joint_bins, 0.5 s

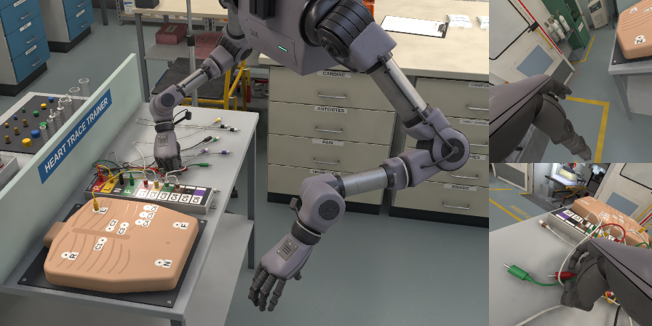R joints -30 32 104 68 -60 -59, 214 -316 4, -19 11 -97, 58 81 -2, 11, tips 16 28 109, 23 65 109, 5 43 74, -11 40 66, -27 37 60. L joints -34 37 124 15 -50 26, 328 383 140, 0 0 -100, -100 0 0, 96, tips 15 12 123, 26 -105 124, 5 -106 125, -16 -106 122, -40 -102 103. Torso joints 616. Base. Camera 852 1061 1044, -45 -69 -56, -83 55 -1

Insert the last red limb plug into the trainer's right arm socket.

159 114 108 118 60 111 29 128 128 128 128 128 128 128 128 128 128 128 128 128 128 128 128 128 128 128 128 128 255 128 128 128 128 128 128 128 128 128 128 128 128 128 128 128 128 128 128 128
